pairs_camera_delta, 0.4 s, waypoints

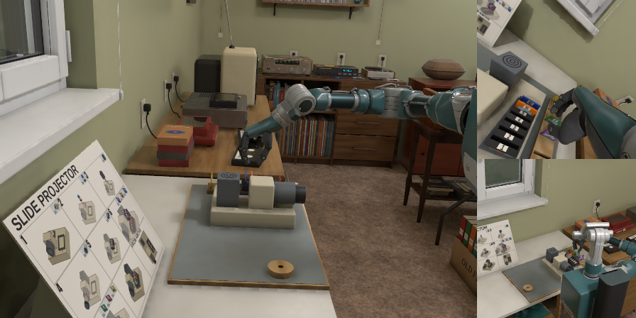R 44 4 1384, -14 95 29, -99 -15 0, 19, tips 15 30 124, 24 63 125, 6 64 125, -10 40 64, -22 39 58. Camera 555, 4 -95 -31

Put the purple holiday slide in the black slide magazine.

position x=-2 y=+18 z=+50 rotation rx=+1.0 ry=-3.5 rz=+2.0 grip=+1 thumb thumb_x=+0 thumb_y=+0 thumb_z=+0 index index_x=+0 index_y=+0 index_z=+0 middle middle_x=+0 middle_y=+0 middle_z=+0 ring ring_x=+0 ring_y=+0 ring_z=+2 little little_x=+0 little_y=+0 little_z=+1
